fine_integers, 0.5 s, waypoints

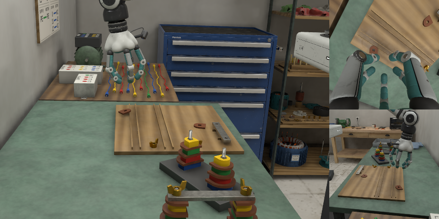R 673 -198 151, -18 -2 -98, 30 95 -7, 46, tips 0 -31 146, 30 -9 147, 18 25 147, -18 25 146, -30 -10 147. Base. Camera 671 1071 451, -9 -95 -31, -100 9 4
67272,-19827,15118,-4526,-29253,694,4650,0,-3102,14648,3035,-937,14688,1824,2543,14658,-1846,2544,14628,-2996,-1010,14679,0,0,0

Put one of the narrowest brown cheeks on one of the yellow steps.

68928,-24062,7706,-6017,-28803,655,4654,0,-3132,14654,3026,-924,14691,1882,2620,14649,-1896,2598,14638,-3041,-992,14637,-2,0,-2
